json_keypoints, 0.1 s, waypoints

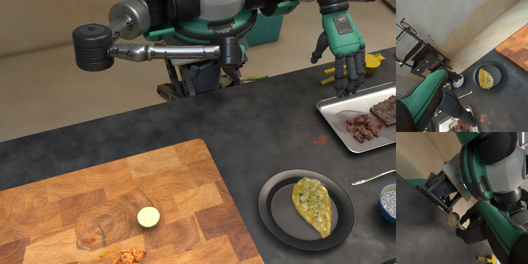R 327 -28 74, 5 39 -92, -99 13 1, 2, tips 15 35 124, 16 60 125, 7 45 63, -10 43 56, -22 42 51. L 606 56 288, 0 0 -100, -100 0 0, 96, tips 15 12 123, 21 -106 124, 4 -106 125, -13 -107 122, -28 -104 102. Camera 1216 -484 935, -63 24 -74, 34 94 1
{"right": {"points": [321.9, -75.0, 184.0, 338.2, -29.1, 73.8, 316.5, -26.2, 74.0], "thumb": [15.2, 35.2, 124.0], "index": [15.6, 59.5, 125.3], "middle": [6.8, 44.7, 63.1], "ring": [-9.9, 42.6, 56.0], "little": [-21.9, 42.2, 50.8]}, "left": {"points": [606.6, 55.6, 407.6, 548.4, 55.6, 287.7, 664.4, 55.6, 287.6], "thumb": [15.1, 12.0, 123.1], "index": [21.1, -105.7, 124.2], "middle": [4.0, -106.2, 125.3], "ring": [-12.5, -106.9, 121.5], "little": [-28.1, -104.4, 102.2]}}

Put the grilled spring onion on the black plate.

{"right": {"points": [397.3, -80.3, 213.7, 418.5, -36.9, 103.4, 399.0, -31.9, 103.4], "thumb": [16.9, 48.1, 119.8], "index": [17.4, 47.4, 120.7], "middle": [6.7, 44.2, 63.1], "ring": [-10.1, 42.4, 56.1], "little": [-21.2, 41.3, 50.8]}, "left": {"points": [606.4, 55.4, 407.7, 548.3, 55.4, 287.8, 664.3, 55.5, 287.7]}}
